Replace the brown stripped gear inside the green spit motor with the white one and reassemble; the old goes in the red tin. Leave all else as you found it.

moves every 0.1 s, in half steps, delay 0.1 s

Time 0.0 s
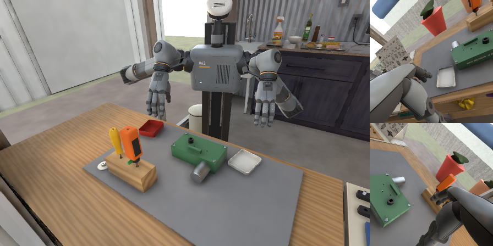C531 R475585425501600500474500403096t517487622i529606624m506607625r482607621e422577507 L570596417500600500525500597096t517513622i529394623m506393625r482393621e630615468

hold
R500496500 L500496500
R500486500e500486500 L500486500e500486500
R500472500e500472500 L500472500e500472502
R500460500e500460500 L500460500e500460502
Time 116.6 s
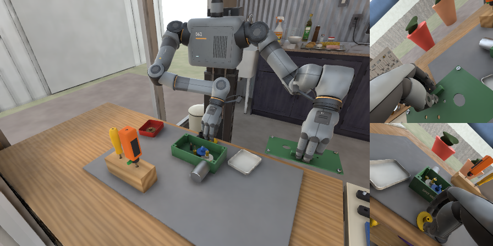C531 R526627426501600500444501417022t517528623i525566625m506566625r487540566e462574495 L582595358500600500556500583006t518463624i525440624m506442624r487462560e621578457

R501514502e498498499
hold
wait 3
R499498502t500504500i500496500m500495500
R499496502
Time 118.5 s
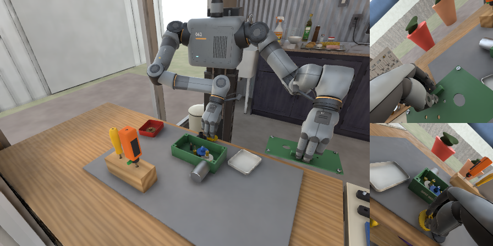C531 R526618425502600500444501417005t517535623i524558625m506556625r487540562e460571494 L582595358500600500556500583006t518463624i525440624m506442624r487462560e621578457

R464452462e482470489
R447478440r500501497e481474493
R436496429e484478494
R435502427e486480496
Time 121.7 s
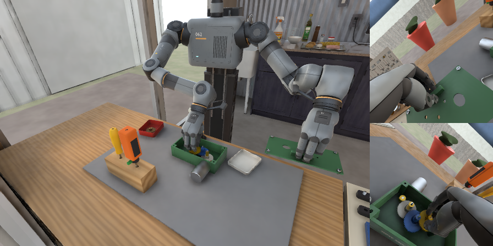C531 R506618402502600500444501417016t517530624i525563625m506562625r487542558e457566491 L582595358500600500556500583006t518463624i525440624m506442624r487462560e621578457

R503442518t500492500i501509500m500510500r500499505
R508446535r500499505
R516472564r500499505
R524498589
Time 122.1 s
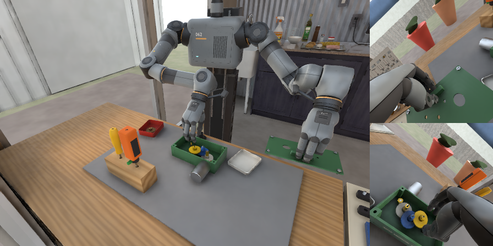C531 R508608409502600500444501417034t517522624i526572625m506572625r487540565e453564493 L582595358500600500556500583006t518463624i525440624m506442624r487462560e621578457

R529510602e478524531
R529514600
R523524581502500501500
R517532560
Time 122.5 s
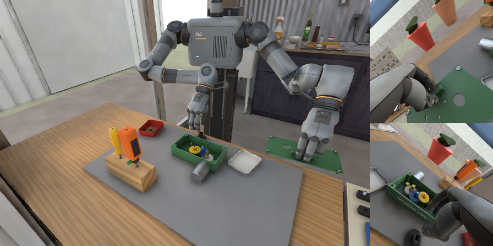C531 R513611429502600500444501417034t517522624i526572625m506572625r487540566e449570500 L582595358500600500556500583006t518463624i525440624m506442624r487462560e621578457

R509522531
R503510512
hold
hold
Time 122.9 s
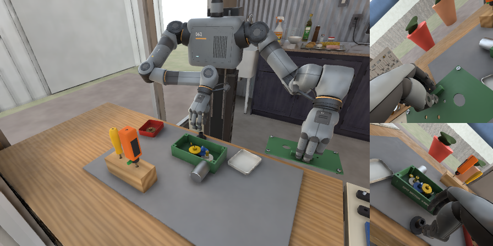C531 R514614433502600500444501417034t517522624i526572625m506572625r487540567e449572501 L582595358500600500556500583006t518463624i525440624m506442624r487462560e621578457

R490498538
R482498576e463506538
R480498595
R478496596
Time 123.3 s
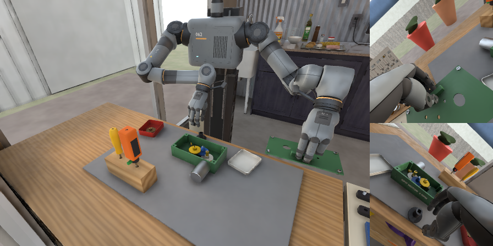C531 R511614448502600500444501417034t517522624i526572625m506572625r487540567e443573508 L582595358500600500556500583006t518463624i525440624m506442624r487462560e621578457

R479498593
R480500591e465502552
R481502587e468498549
R483504578e473498545
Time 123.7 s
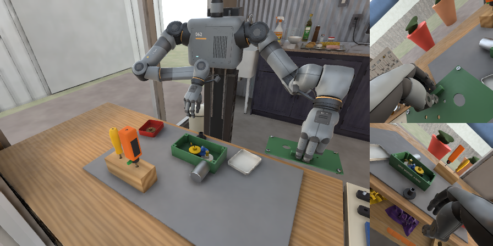C531 R507613465502600500444501417034t517522624i526572625m506572625r487540567e436574519 L582595358500600500556500583006t518463624i525440624m506442624r487462560e621578457

R489504549
hold
hold
hold
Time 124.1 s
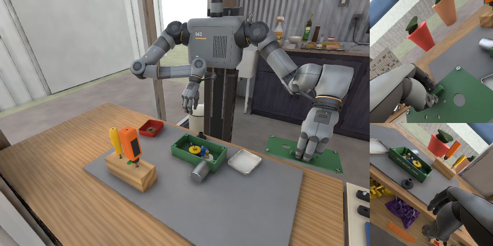C531 R506614471502600500444501417034t517522624i526572625m506572625r487540567e434574523 L582595358500600500556500583006t518463624i525440624m506442624r487462560e621578457

hold
hold
R519498480
R538496460
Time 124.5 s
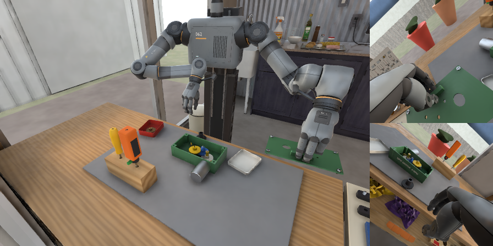C531 R507614470502600500444501417034t517522624i526572625m506572625r487540567e435575521 L582595358500600500556500583006t518463624i525440624m506442624r487462560e621578457

R544498452
R540502459
R522502477
hold
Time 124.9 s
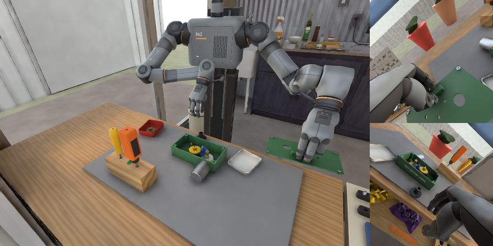C531 R515614461502600501444502417034t517522624i526572625m506572625r487540567e443578513 L583595358500600500556500583006t518463624i525440624m506442624r487462560e621578457

hold
hold
hold
hold
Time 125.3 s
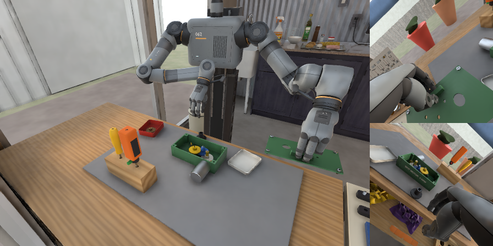C531 R515614461502600500444501417034t517522624i526572625m506572625r487540567e443578513 L582595358500600500556500583006t518463624i525440624m506442624r487462560e621578457

R500498463e504488478
R499496425e510482464
R498496407e517482460
R498498407e519482463
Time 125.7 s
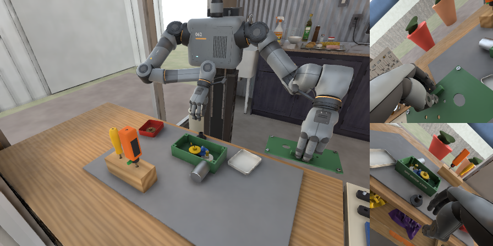C531 R515614446502600501444502417034t517522624i526572625m506572625r487540567e445575507 L582595358500600500556500583006t518463624i525440624m506442624r487462560e621578457

R498500415
R498502428
R498502457
hold
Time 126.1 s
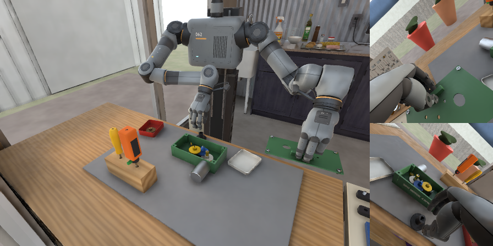C531 R515614433502600501444502417034t517522624i526572625m506572625r487540567e449572501 L582595358500600500556500583006t518463624i525440624m506442624r487462560e621578457

hold
R499500502
R498500501
hold
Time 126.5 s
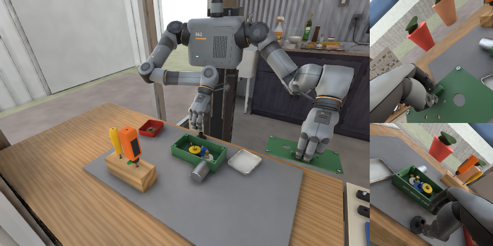C531 R515614433502600500444501417034t517522624i526572625m506572625r487540567e449572501 L582595358500600500556500583006t518463624i525440624m506442624r487462560e621578457

hold
hold
R498500501
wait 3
R501526502
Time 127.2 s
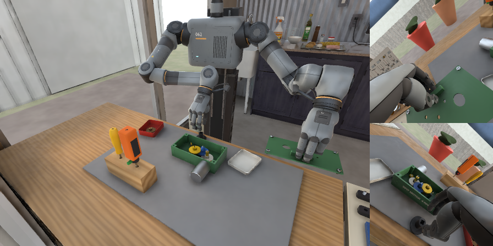C531 R514614433502600500444501417034t517522624i526572625m506572625r487540567e449572501 L582595358500600500556500583006t518463624i525440624m506442624r487462560e621578457

R501550502
R499556502
R498548501e502508506
R501538502
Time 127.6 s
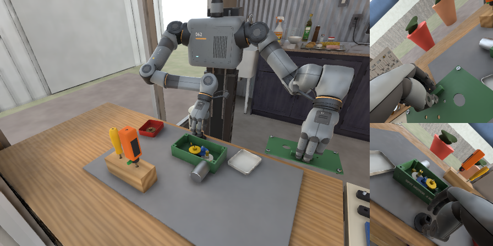C531 R514625433502600501444501417034t517522624i526572625m506572625r487540567e450575503 L582595358500600500556500583006t518463624i525440624m506442624r487462560e621578457

R500526500
R501516502
hold
hold
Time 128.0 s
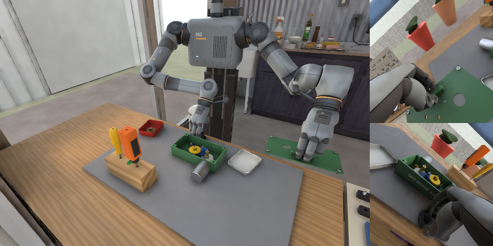C531 R514628433501600500444501417033t517522624i526572625m506572624r487540567e450576504 L582595358500600500556500583006t518463624i525440624m506442624r487462560e621578457

hold
R501500502t500506500i500495500m500496500
R501498502
R500496500t500505500i499495500m500495500
Rt500504500i500501500m500496500
Rt500499500i500501500m500496500
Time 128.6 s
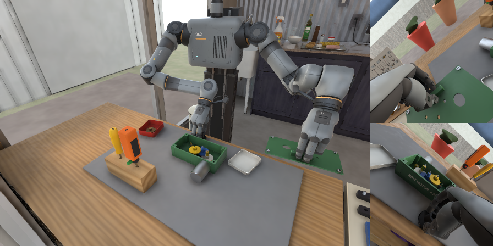C531 R514628433502600500444501417023t517527624i525567625m506567624r487540567e450576504 L582595358500600500556500583006t518463624i525440624m506442624r487462560e621578457

Rm500495500
Rm500495500
Rm500495500
R501498502m500495500
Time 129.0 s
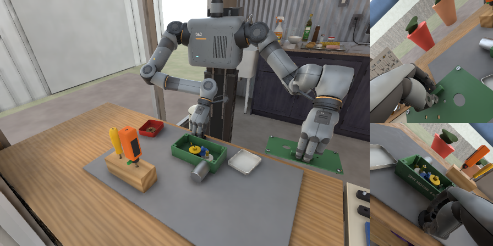C531 R514628433502600500444501417022t517526624i525568625m506561624r487540567e450576504 L582595358500600500556500583006t518463624i525440624m506442624r487462560e621578457

R501490502m500495500
R500466500t500501500i500499500m500499500
R498442499t501507499i500497499m500499499r500500499
R496428495t501510498i500496499m500498498r500500497e490476486
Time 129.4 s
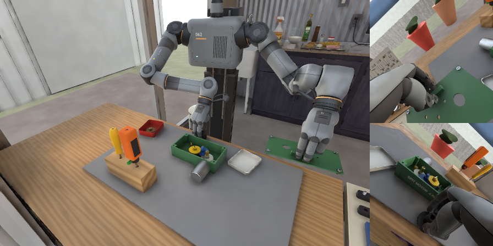C531 R514623433502600500444501417021t517526624i525568625m506558625r487540567e450574503 L582595358500600500556500583006t518463624i525440624m506442624r487462560e621578457

R492428488t500508498e491472482
R479448464i500497500m500495498r500500497e493474483
R469474442t499504499r500500497e497476484
R461492428m500494498r500500497e499478484
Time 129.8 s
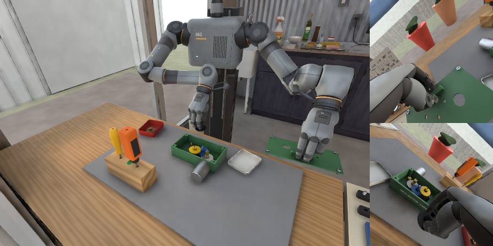C531 R511611428502600500444501417015t517530623i525564624m506559625r487540563e448569499 L582595358500600500556500583006t518463624i525440624m506442624r487462560e621578457

R459500422t500506498i500498499m500494497r500500497e503480482
R462506428t500508498i500498499m500493497r500500497e506484484
R471508442t500510497i500497499m500493497e507488488
R482508468t500512497m500492497r500501498
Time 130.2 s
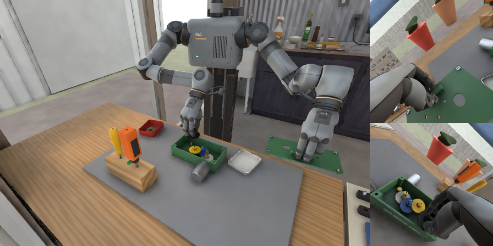C531 R503611412502600501444502417014t517530623i525563624m506558624r487540559e450565495 L582595358500600500556500583006t518463624i525440624m506442624r487462560e621578457

Rt500513497i500496499
Rm500491496r500501499
Rt500510497r500501499
Rt500508498i500497500m500492497r500501499
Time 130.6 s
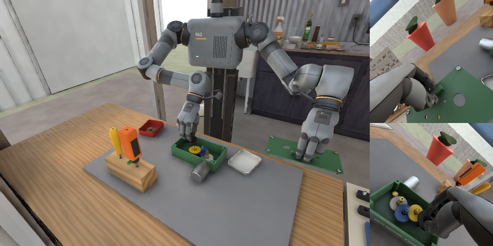C531 R502612409502600501444501417013t517531623i525563624m506558625r487541557e450565495 L582595358500600500556500583006t518463624i525440624m506442624r487462560e621578457

Rr500501499
Rm500493497r500501499
R501498502i500498499
hold
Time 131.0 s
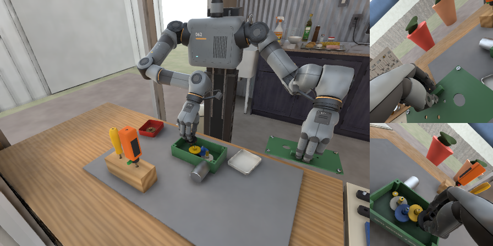C531 R502612409502600500444501417014t517530623i525563624m506558625r486543556e450565495 L582595358500600500556500583006t518463624i525440624m506442624r487462560e621578457

hold
hold
R498512501
R496524501
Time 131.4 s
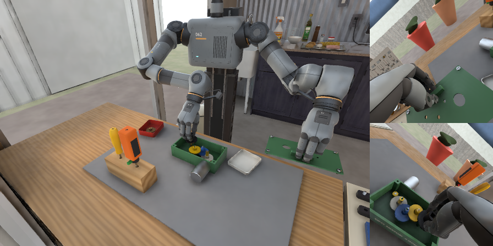C531 R502613409502600500444501417014t517530623i525563624m506558625r486543556e450565495 L582595358500600500556500583006t518463624i525440624m506442624r487462560e621578457

R497528503
R499522502
R499516502
R501512502
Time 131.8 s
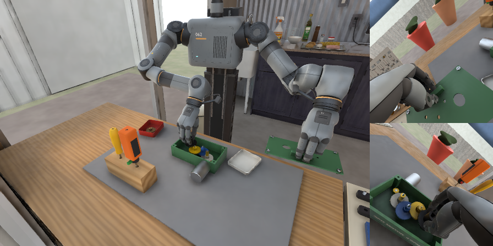C531 R501617409502600500444501417014t517530623i525563624m506558625r486543556e450567496 L582595358500600500556500583006t518463624i525440624m506442624r487462560e621578457

hold
Rt500510498
R498502501t500511497i500497499m500492496
Rt500513496i500496499m500491496
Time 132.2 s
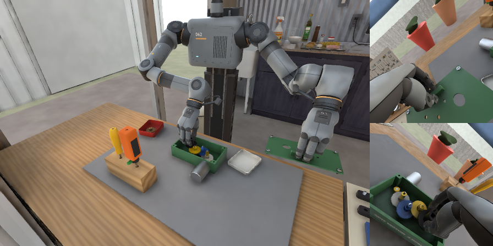C531 R502618410502600500444501417014t517530623i525563624m506558624r486543556e451567496 L582595358500600500556500583006t518463624i525440624m506442624r487462560e621578457

Rt500510497i500497499m500493497
Rt500503499i500499500m500498499
R498500501t500499500i500501500m500501500
Rt500499500i500502500m500502500
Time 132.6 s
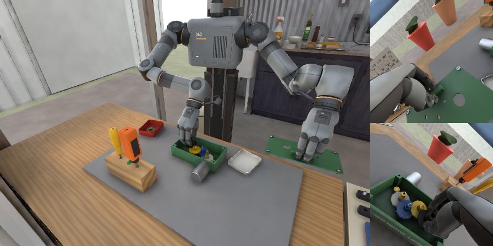C531 R501618409502600500444501417015t517529623i525563624m506558624r486543556e451567496 L582595358500600500556500583006t518463624i525440624m506442624r487462560e621578457

Rt500498500i500503500m500502500
R500498500t500498500i500503500m500503500
Rt500495500i501506500m500507500r500499502
R501494502t500490500i501512501m500515500r500499505
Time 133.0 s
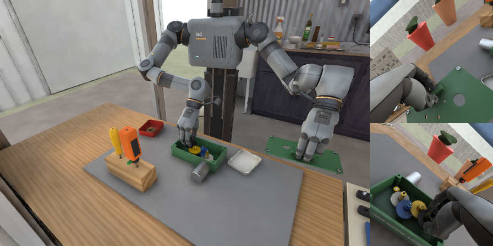C531 R501618409502600501444501417020t517527623i525566624m506561624r486543556e451567496 L582595358500600500556500583006t518463624i525440624m506442624r487462560e621578457

R501488502t500486500i501516501m500518500r500497506
R500464500t500488500i501513501m500515500r500498506
R496438499i501506500r500499505e489474491 L497498503
R479420492i500501500r500500504e481464491 L476502511
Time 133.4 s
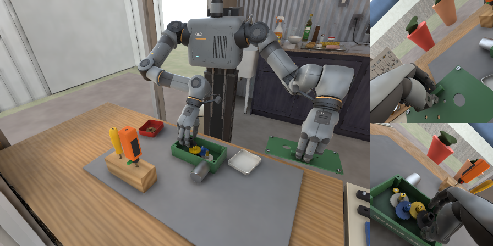C531 R501611409502600500444501417054t517512623i527583625m506581625r487540564e449565496 L582595358500600500556500583006t518463624i525440624m506442624r487462560e621578457

R459414481e477462494 L450506521
R442416471500500500500e476460496 L427508529
R430420466e475458499 L414510533501502498500
R427422465e477458498 L409512537503504497500
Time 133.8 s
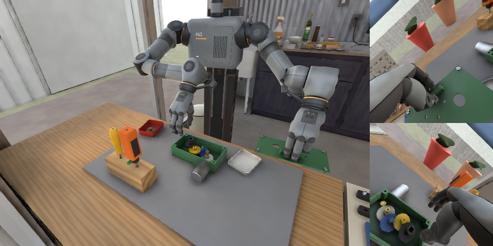C531 R492595405502600500444501417055t517511623i527582625m506582624r487540566e444556495 L571597362500600500556500583006t518463624i525440624m506442624r487462560e617581458

R427422465e480458497 L407512537502504499500
R429420464e484458496 L407512537502504499500
R429424464e488456495 L407512537501504498500
R430434460 L407512537501504498500
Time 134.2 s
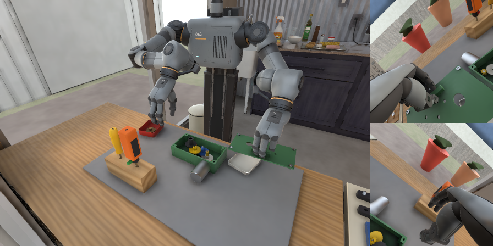C531 R476579397501600500444501417055t517511623i527582625m506582624r487540566e441547494 L551600370502600501559498581006t518463624i525440624m506442624r487462560e610585457

R432448451 L405512538502504499500
R437472439 L405514538502504499500
R442492427 L406512535501504498500
R444504422498500501500 L414512533501504498500
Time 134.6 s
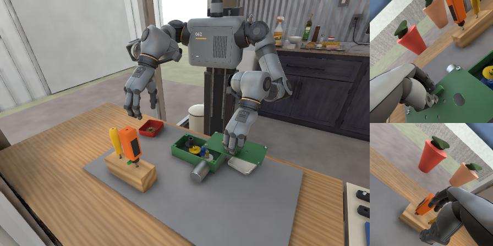C531 R462570385502600501444502417055t517511623i527582625m506582624r487540566e445540489 L531603378503600502561497579006t518463624i525440624m506442624r487462560e600587456

R451506425 L422510531502504499500
R470506453 L433508528
L448506521
R500500500 L471502515
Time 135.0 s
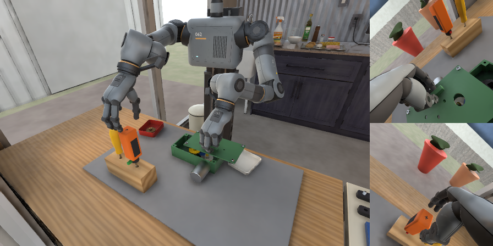C531 R453571372502600501444502417055t517511623i527582625m506582624r487540566e454537483 L515605384504600503562495578006t518463624i525440624m506442624r487462560e592587455

L490498507
hold
hold
hold
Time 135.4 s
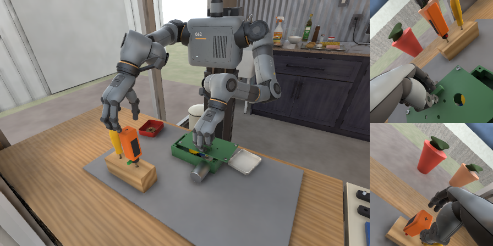C531 R453571372501600500444501417055t517511623i527582625m506582624r487540566e454537483 L512606385504600503562496578006t518463624i525440624m506442624r487462560e591587455

hold
hold
hold
hold
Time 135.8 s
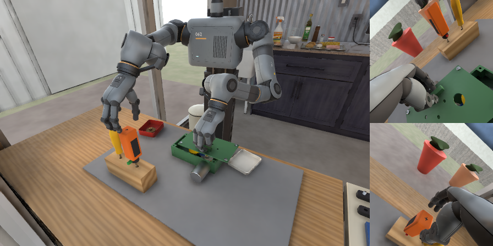C531 R453571372501600500444501417055t517511623i527582625m506582624r487540566e454537483 L512606385504600503562496578006t518463624i525440624m506442624r487462560e591587455

R499518498 L489500513501500498500
R497536497500502500500 L479502527
R498544499 L472504533502502499500
R498544501 L472504533504502499500
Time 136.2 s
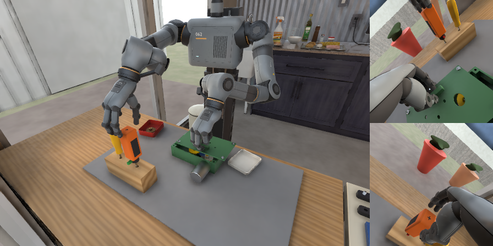C531 R453577372501600500443501418055t517511623i527582625m506582624r487540566e455539483 L509606389504600503563495578006t518463624i525440624m506442624r487462560e590588456

R502544499 L474504532503502497500
R502540499e501512502 L477504528501502498500
R501524502 L485508519502502499500
L494512508
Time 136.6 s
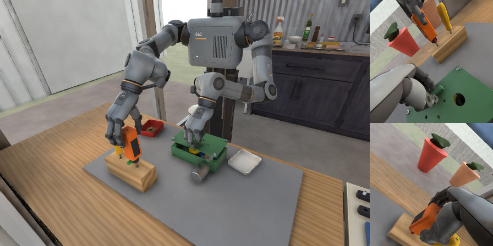C531 R453585372501600500443501418055t517511623i527582625m506582624r487540566e455542483 L504608395506600505564493577006t518463624i525440624m506442624r487462560e587589457

R501500502
hold
hold
R500498500
Rt500504500i500497500m500497500
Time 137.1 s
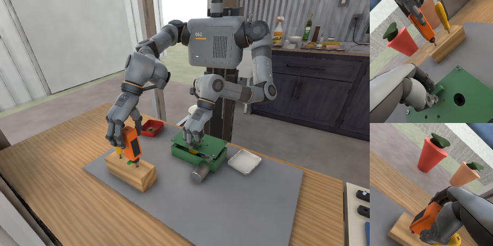C531 R453585372501600500443501418055t517511623i527582625m506582624r487540566e455542483 L504609395505600505564492577006t518463624i525440624m506442624r487462560e587590457

Rt500506500i500495500m500495500 L502500499
Rt500506500m500495500 L502504499500498500500
Rt500504500i500495500m500495500 L502510499
Rt500504500i500495500m500495500 L501512502
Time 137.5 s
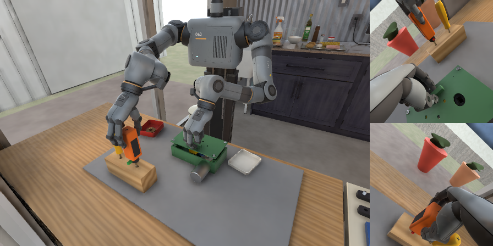C531 R453585372501600500443501418044t517517623i526577625m506577625r487540566e455542483 L504610395505600505563492577006t518463624i525440624m506442624r487462560e588590458

Ri499495500m500495500
Rt500504500i499494500m500495500 L499500502
Rt500505499i500497499m500498499 L500498500
Rt501517497i499493499m500493498r500501498 L500498500
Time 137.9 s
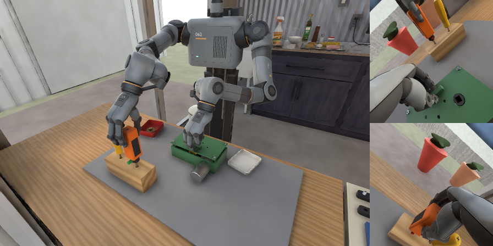C531 R453585372501600500443501418039t517518624i526573625m506573625r487540566e455542483 L504612395505600505563493577006t518463624i525440624m506442624r487462560e588590458

Rt502529493i499488497m500488496r500500497
Rt503531491i499485496m500486495r500500497
Rt503531491i499483496m500484495r500500497
Rr500500497 L498496501
